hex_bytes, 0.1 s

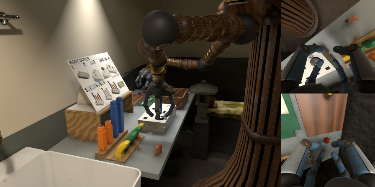R -6 472 1849, -36 88 30, -29 -41 86, 37, tips 0 -29 179, 28 0 179, 0 29 179, -28 0 179. L 82 418 1046, 0 100 0, -19 0 -98, 54, tips 0 37 179, 37 0 179, 0 -36 179, -37 0 179. Base. Camera 555, -1 28 96, 100 3 0

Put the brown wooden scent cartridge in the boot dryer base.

8018027FC800800800CE280080080080080080080080080080080080082C91681B80080C8E9B95800800800800800800800800800800800800800800800
